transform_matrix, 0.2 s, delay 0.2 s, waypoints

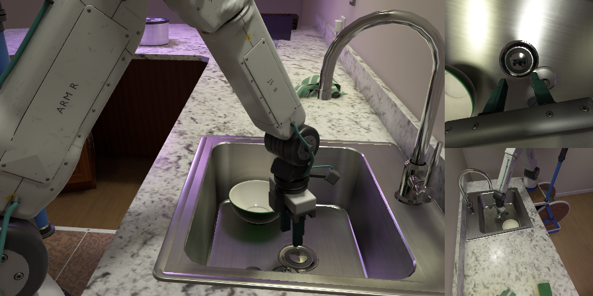R 650 310 72, 8 4 -100, 43 -90 0, 42. Camera 570 -387 610, -9 89 -44, 99 10 0
matrix: 0.898 0.434 0.077 0.650 0.432 -0.901 0.036 0.310 0.086 0.001 -0.996 0.072; gripper: 0.042

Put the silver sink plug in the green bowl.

matrix: 0.858 0.512 0.023 0.644 0.512 -0.859 0.011 0.269 0.025 0.002 -1.000 0.062
